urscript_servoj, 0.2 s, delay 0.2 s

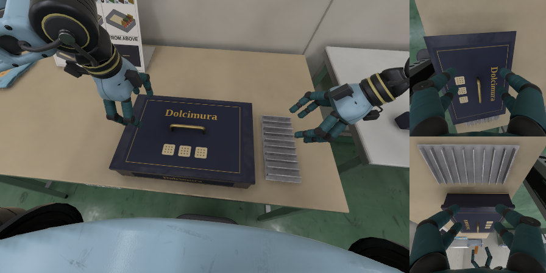R joints 88 83 -85 121 -62 73 35, 390 -217 171, 0 54 -84, -100 -1 0, 60, tips 18 -38 131, 19 38 131, -19 38 131, -19 -38 131. L joints 100 65 -82 133 -84 95 64, 375 199 207, 16 -1 -99, 98 -8 16, 72, tips 19 45 131, 19 -44 131, -19 -44 131, -19 44 131. Torso joints 653. Base. Head 6 60. Camera 119 6 537, 49 5 -87, 10 -100 0
servoj([1.5349, 1.4405, -1.4840, 2.1174, -1.0875, 1.2664, 0.6094]) # right
rq_move(119) # right
set_thumb([0.018, -0.038, 0.131]) # right
set_index([0.019, 0.038, 0.131]) # right
set_middle([-0.019, 0.038, 0.131]) # right
set_ring([-0.019, -0.038, 0.131]) # right
servoj([1.7409, 1.1346, -1.4315, 2.3253, -1.4617, 1.6639, 1.1163]) # left
rq_move(90) # left
set_thumb([0.019, 0.045, 0.131]) # left
set_index([0.019, -0.044, 0.131]) # left
set_middle([-0.019, -0.044, 0.131]) # left
set_ring([-0.019, 0.044, 0.131]) # left
set_torso([0.653])
set_base([0.000, 0.000, 0.0000])
set_head([0.0991, 1.0489])

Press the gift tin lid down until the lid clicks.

servoj([1.5347, 1.4391, -1.4843, 2.1166, -1.0890, 1.2669, 0.6102]) # right
rq_move(117) # right
servoj([1.7356, 1.3952, -1.4002, 2.2119, -1.3874, 1.7829, 0.6989]) # left
rq_move(60) # left
set_thumb([0.019, 0.050, 0.131]) # left
set_index([0.019, -0.051, 0.131]) # left
set_middle([-0.019, -0.051, 0.131]) # left
set_ring([-0.019, 0.051, 0.131]) # left
set_base([0.000, 0.000, 0.0001])
